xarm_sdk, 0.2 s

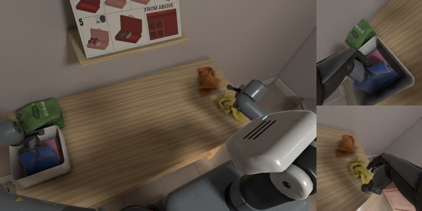R 402 -479 963, -1 2 -100, 56 -83 -2, 50, tips 17 13 123, 27 80 125, 6 80 125, -16 80 121. L 572 434 895, -37 2 -93, -93 5 37, 3, tips 11 -41 121, 24 -58 124, 6 -63 124, -13 -56 122. Base. Camera 66 227 1757, 48 -34 -81, -46 -88 10
right.set_servo_cartesian([402.0, -478.5, 962.8, -179.0, -0.3, 34.0])
right.set_gripper_position(444)
right.move_thumb(17.1, 13.4, 123.3)
right.move_index(26.6, 80.1, 124.6)
right.move_middle(5.6, 79.9, 124.6)
right.move_ring(-15.6, 80.5, 121.3)
left.set_servo_cartesian([571.9, 434.5, 895.0, 158.5, -0.1, -92.8])
left.set_gripper_position(26)
left.move_thumb(11.5, -40.8, 121.3)
left.move_index(24.5, -57.9, 124.0)
left.move_middle(5.6, -62.5, 124.3)
left.move_ring(-13.4, -56.3, 121.6)
base.move(0.0, 0.0, 0.0)

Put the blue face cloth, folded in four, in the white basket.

right.set_servo_cartesian([402.0, -478.7, 962.7, -179.0, -0.3, 34.0])
right.set_gripper_position(447)
right.move_thumb(16.3, 14.0, 123.3)
right.move_index(26.3, 80.3, 124.6)
right.move_middle(5.6, 80.0, 124.6)
right.move_ring(-15.3, 80.7, 121.3)
left.set_servo_cartesian([581.8, 435.1, 890.5, 160.2, -0.2, -92.9])
left.set_gripper_position(3)
left.move_thumb(21.5, -71.7, 105.3)
left.move_index(22.7, -40.6, 116.4)
left.move_middle(5.6, -51.0, 119.4)
left.move_ring(-13.5, -55.8, 121.1)
